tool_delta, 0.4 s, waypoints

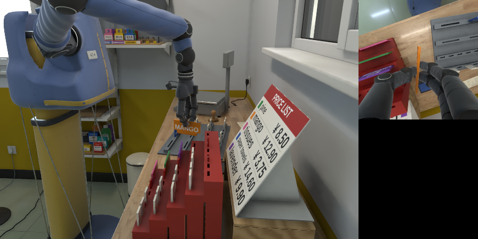R 28 374 1162, 2 100 7, 45 -7 89, 0, tips 0 -13 176, 15 9 178, -15 9 177. Base. Camera 586, 0 30 95, 100 1 0

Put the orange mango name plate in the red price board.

R473465474501497551500t500525486i500481491m500481490
